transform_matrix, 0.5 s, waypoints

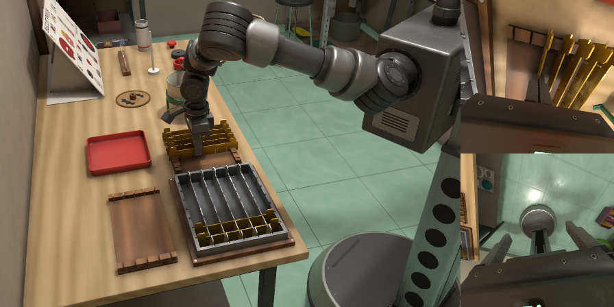R 380 -72 333, 0 0 -100, 0 -100 0, 110. L 480 449 27, 0 0 -100, 86 -52 0, 1. Camera -356 1222 826, 55 -60 -58, -73 -68 0
right matrix: 1.000 0.000 -0.001 0.380 0.000 -1.000 0.000 -0.072 -0.001 0.000 -1.000 0.333; gripper: 0.110
left matrix: 0.518 0.855 0.001 0.480 0.855 -0.518 -0.004 0.449 -0.003 0.003 -1.000 0.027; gripper: 0.001

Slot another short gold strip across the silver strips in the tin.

right matrix: 1.000 0.001 0.000 0.380 0.001 -1.000 -0.001 -0.072 0.000 0.001 -1.000 0.333
left matrix: 0.518 0.855 -0.004 0.428 0.855 -0.518 -0.008 0.482 -0.009 0.001 -1.000 0.083; gripper: 0.000
